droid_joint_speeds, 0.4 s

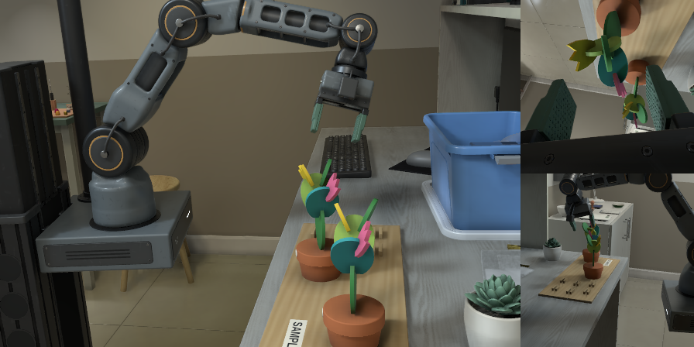R joints 8 29 74 -22 91 84, 524 -133 269, -27 -34 -90, 96 -4 -27, 70. Torso joints 527. Base. Camera 424 -1204 498, -4 96 -28, 100 3 -5

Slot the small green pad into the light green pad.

[0.03, -0.05, -0.04, 0.09, 0.01, -0.09, 0.00, 0.000, 0.000, 0.000, 0.000]
